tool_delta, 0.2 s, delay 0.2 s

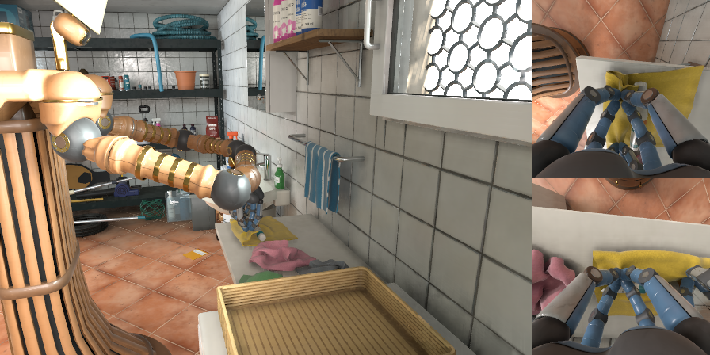R -80 556 1388, 0 100 0, 43 0 90, 2, tips 0 -11 179, 9 0 178, -1 11 178, -13 3 180. L -124 562 1533, -1 100 1, 43 0 90, 8, tips 0 12 179, 14 1 178, 0 -16 179, -16 -1 180. Base. Camera 611, 0 25 97, 100 1 0

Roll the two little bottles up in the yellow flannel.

R500500500500500500498t500515491i478499486m501479487r524497485 L502498490500500500492t500497498i498499499m500505498r507501497
